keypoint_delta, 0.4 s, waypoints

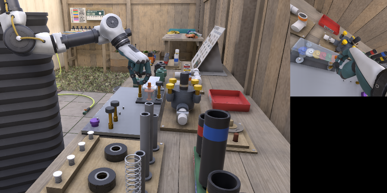R -23 231 844, 0 100 -1, 92 0 -40, 13, tips 8 36 122, 24 66 124, 5 62 123, -10 43 56, -22 41 51. Base. Camera 326, 0 33 94, 100 0 0

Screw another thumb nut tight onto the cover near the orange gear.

R502498504487500507512501496t501491500i500505500m500508501r500499502l500500501 B500500501
